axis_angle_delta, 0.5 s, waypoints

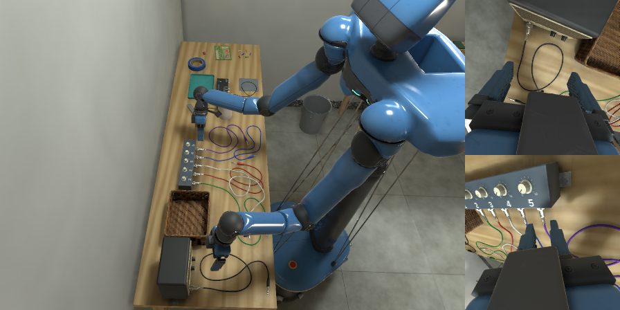R 572 -323 92, 4 40 -91, -9 -91 -41, 27. L 551 338 217, 24 1 -97, 5 -100 0, 94. Base. Camera 585 805 1373, -10 -61 -78, -99 10 5

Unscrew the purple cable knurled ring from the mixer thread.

right position: 0.0 0.0 -0.9
left position: 0.0 0.0 -0.9
base: 0.0 0.0 0.0
